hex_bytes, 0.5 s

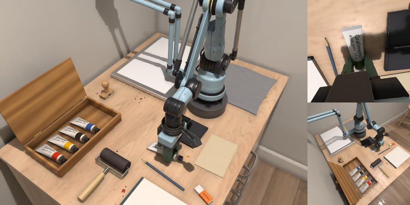R 57 749 549, 0 100 -1, 55 1 84, 32. Camera 765, 0 69 73, 100 0 0

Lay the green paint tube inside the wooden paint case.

85E7FC621800800800C54
